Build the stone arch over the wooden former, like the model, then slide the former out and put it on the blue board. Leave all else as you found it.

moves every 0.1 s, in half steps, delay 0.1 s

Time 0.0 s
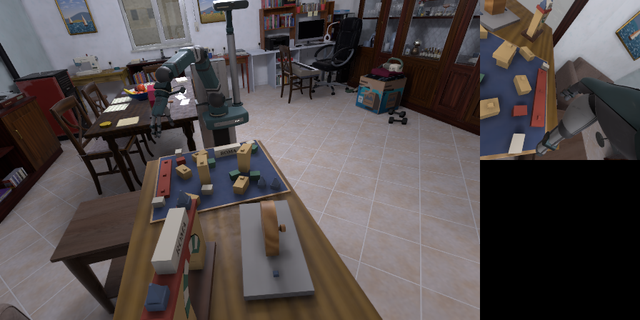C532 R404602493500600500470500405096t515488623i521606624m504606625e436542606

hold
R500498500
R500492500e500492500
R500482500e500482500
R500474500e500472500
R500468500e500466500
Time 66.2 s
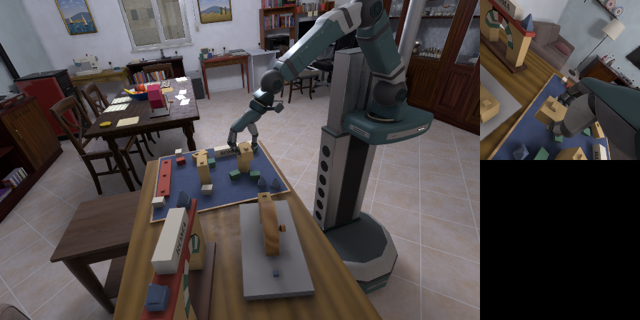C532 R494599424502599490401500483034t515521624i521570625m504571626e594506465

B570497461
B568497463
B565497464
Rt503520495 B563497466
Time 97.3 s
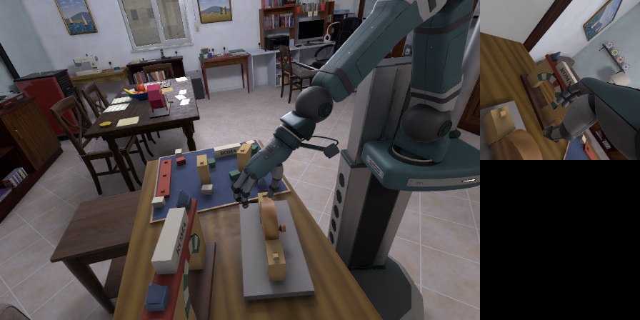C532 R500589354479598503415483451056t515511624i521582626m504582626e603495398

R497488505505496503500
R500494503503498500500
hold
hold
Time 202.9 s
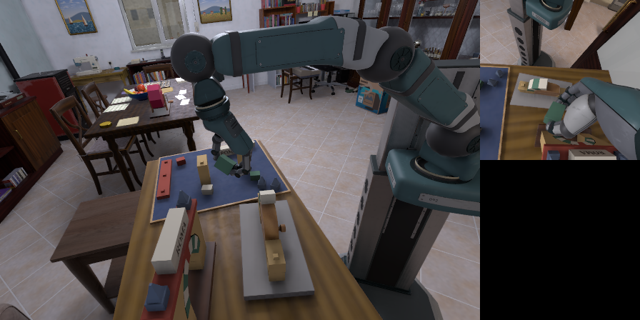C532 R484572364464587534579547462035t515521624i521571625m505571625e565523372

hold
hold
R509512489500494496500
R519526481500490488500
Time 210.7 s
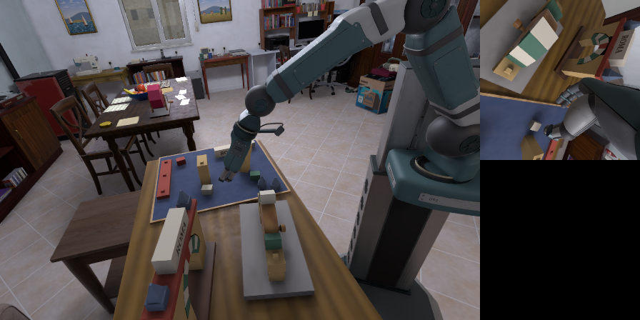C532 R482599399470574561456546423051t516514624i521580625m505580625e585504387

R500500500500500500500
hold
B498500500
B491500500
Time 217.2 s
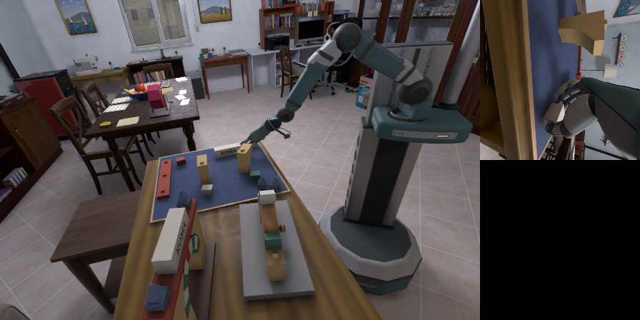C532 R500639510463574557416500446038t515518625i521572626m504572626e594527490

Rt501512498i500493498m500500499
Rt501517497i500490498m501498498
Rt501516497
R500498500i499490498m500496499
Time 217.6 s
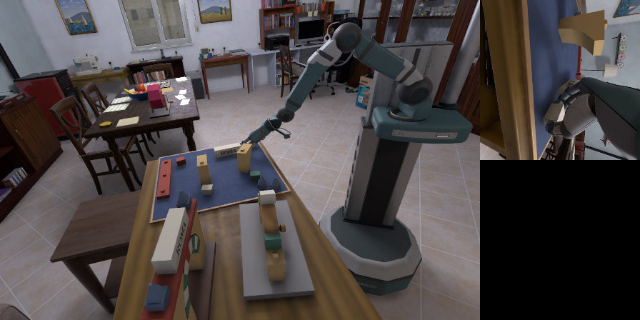C532 R500639510463574557416500446036t515520624i521571625m504572625e594527490

R500486500i499489498m500496499
R501470498
R501450496501498498500
R501436488503494495500
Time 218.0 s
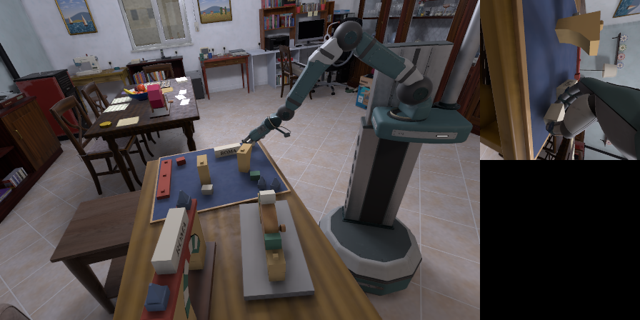C532 R500636510463574557416500446035t515521624i521571626m504572625e595525490

R501432474508488488500
R502436461511482481500
R502446453513478477500
R503456452513476477500
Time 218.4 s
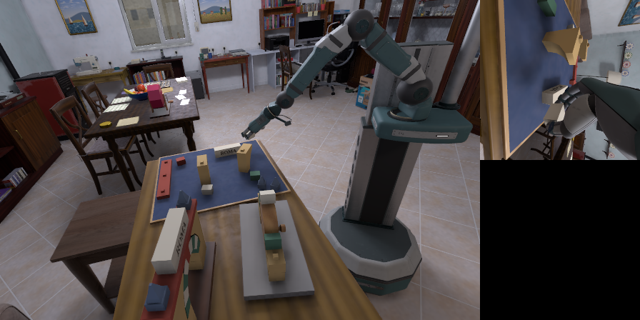C532 R500623505465574558421510439035t515521624i521571626m504572625e602517486

R504462450513474477500
R504466450513474477500
R507468450513474477500
R510468452512474479500
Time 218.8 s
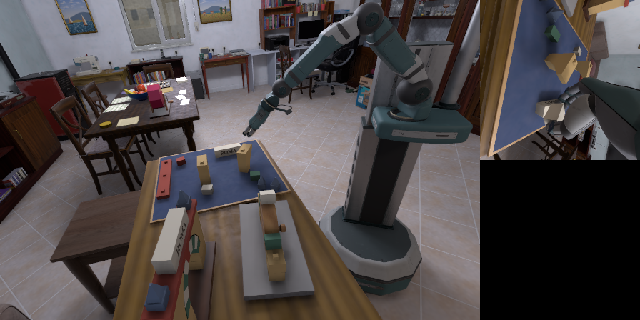C532 R501613493467574559440531427035t515521624i521571626m504572625e606513481

R512468450512474479500
R512468450512474479500
R512470453512472479500
R515470452512472479500
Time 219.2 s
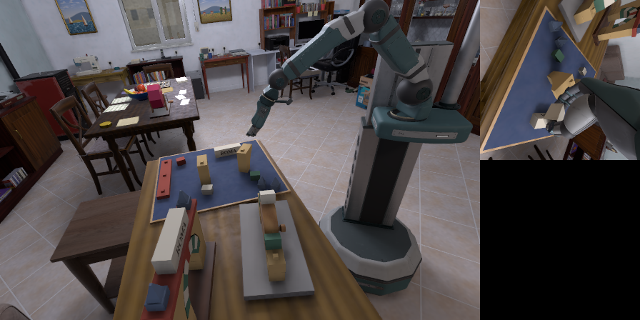C532 R504607484466574559459545421035t515521624i521571626m504572625e608512478

R517468453509472479500
R517468453509472479500
R517468456509472479500
R517468456509472479500
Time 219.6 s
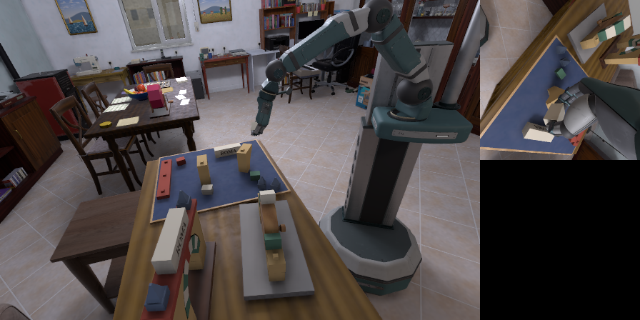C532 R508599472465574557488557419035t515521624i521571626m504572625e608511473

R518468454509472479500
R520470456509472479500
R522470457508470481500
R520470458508470481500
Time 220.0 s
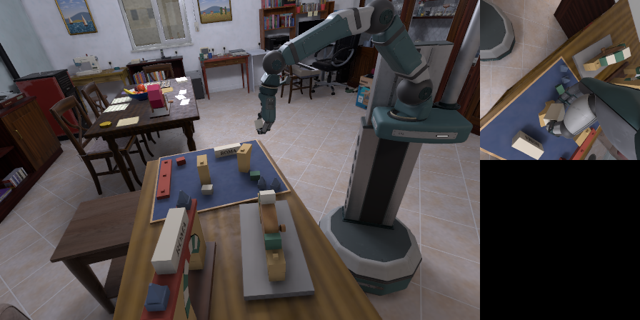C532 R511593464464576555511561422035t515521624i521571626m504572625e608512470

R522468459506470480500
R522470459506472480500
R523468458506472480500
R525470459506470480500
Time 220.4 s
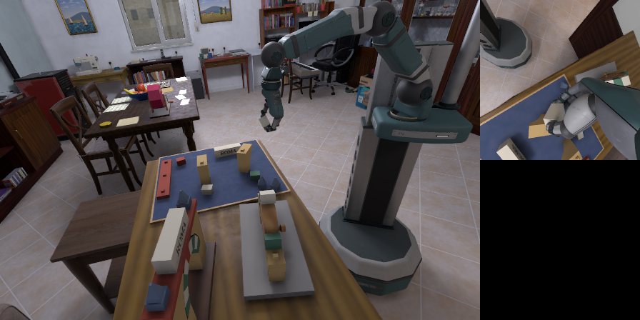C532 R517586453464579550540561432035t515521624i521571626m504572625e606514465

R525470462504470479500
R524470463504472479500
R524470463503472481500
R523472465503474481500
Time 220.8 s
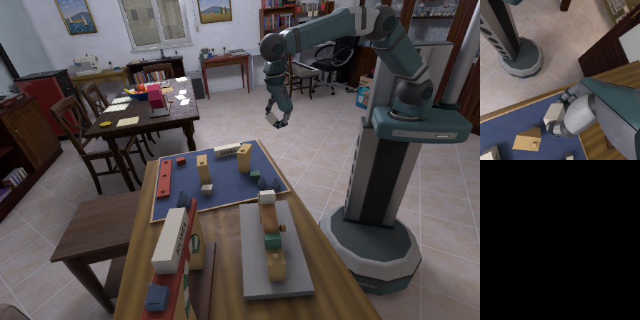C532 R522580446465582545560557444035t515521624i521571626m504572625e605516461

R522476471504478483500
R518480473503480485500
R516482477502482487500
R515484481502484489500
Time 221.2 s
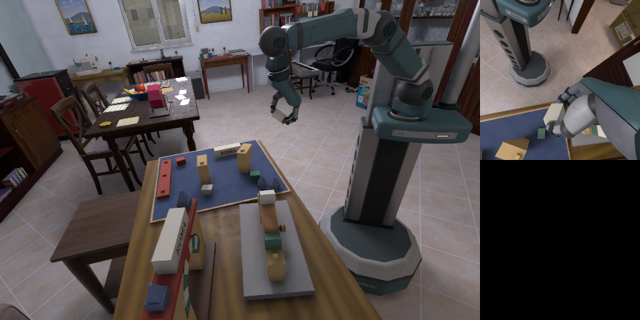C532 R526575439468585541576549458035t515521624i521571626m504572625e603520457

R512486486501488491500
R509490489500492493500
R504494493501496496500
hold
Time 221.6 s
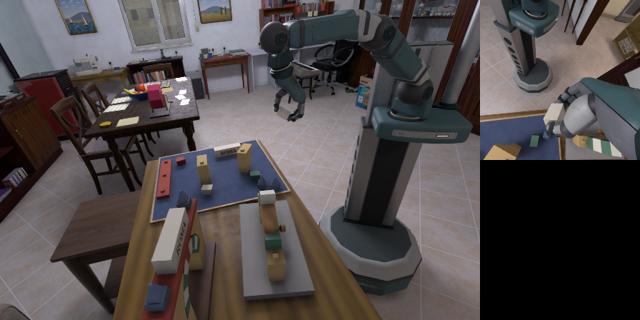C532 R529572435470587539583544466035t515521624i521571626m504572625e602522455

R500500500500500500500
hold
hold
B505500498
B514500496
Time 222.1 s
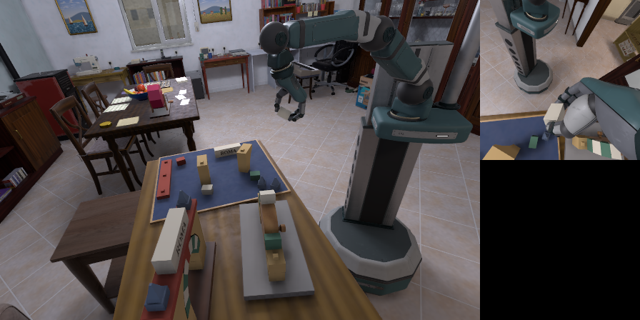C532 R529572435470587539584543466035t515521624i521571626m504572625e602522454

B525500493
B535500490
B544499487
B552499485
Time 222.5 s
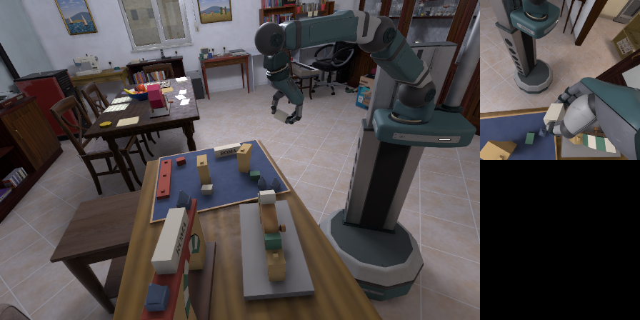C532 R525572428471587539583543465035t515521624i521571626m504572625e598522446

B558499484
R499500497 B562499483
B565499481
B568499481
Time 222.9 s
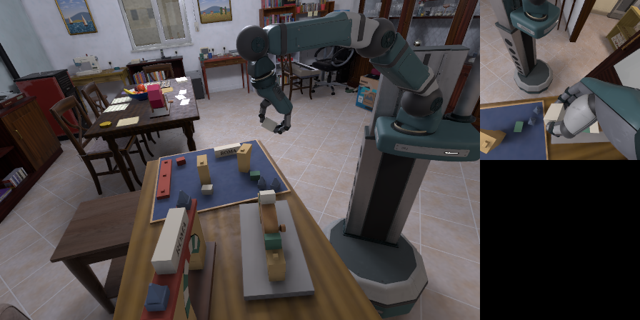C532 R513572412473587541581543461035t515521624i521571626m504572625e587522427

B569499480
B567499481
B563499482
B558499483
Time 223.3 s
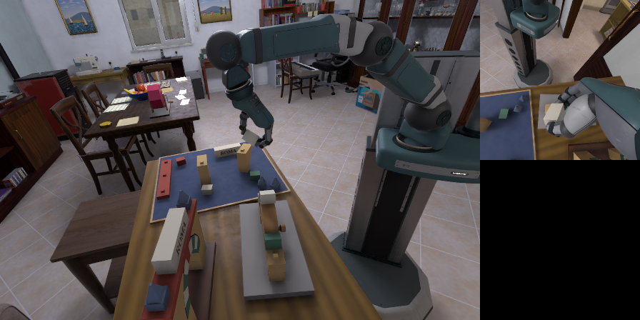C532 R498572394476587542579543456035t515521624i521571626m504572625e573522404

B552499485
B545499487
B536499490
B526500493
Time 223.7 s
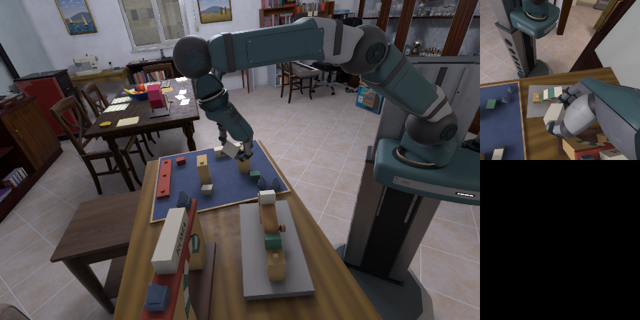C532 R485572379478587544576543452035t515521624i521571626m504572625e559522384

B517500497
hold
hold
hold
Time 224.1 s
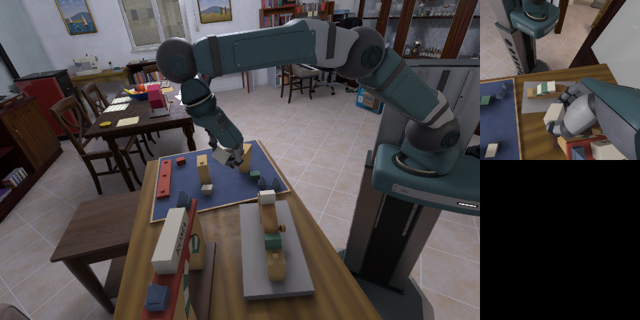C532 R481572375478587544576543451035t515521624i521571626m504572625e556522381

hold
hold
hold
hold
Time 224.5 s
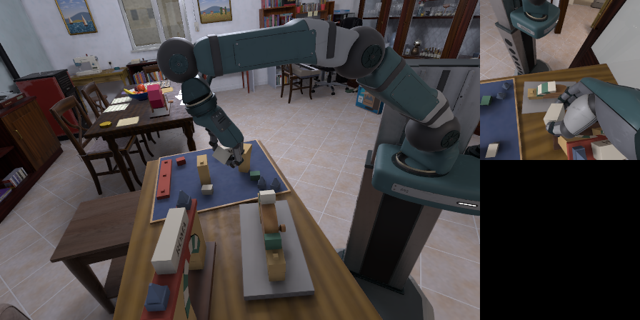C532 R482572375478587544576543451035t515521624i521571626m504572625e556522381

R509508489500494496500
R516516476499488491500
R525522467499484487500
R531528463500480485500
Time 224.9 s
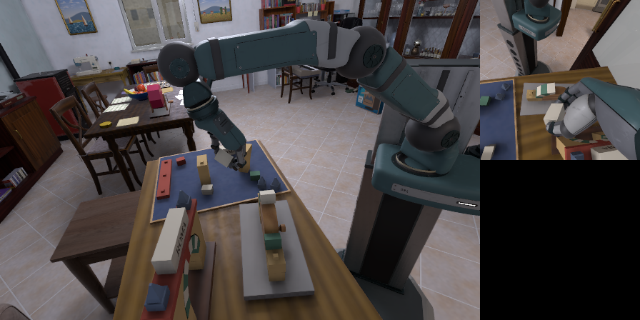C532 R483573373479588543579541454035t515521624i521571626m504572625e557522380

R535532458499476482500
R538536455500474480500
R541538454498474478500
R543540455499474476500
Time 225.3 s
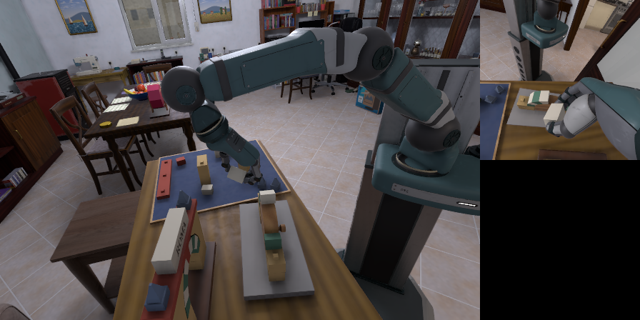C532 R491580364484591539590530469035t515521624i521571626m504572625e558523375

R544540458499474476500
R541540459498474478500
R540542462498476478500
R537546468500480480500
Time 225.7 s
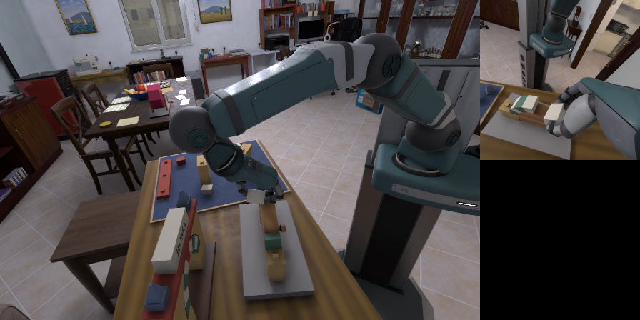C532 R501589353492593536598513488035t515521624i521571626m504572625e558525368

R530554476500484485500
R520556484498488488500
R509554495
R503548503499498497500
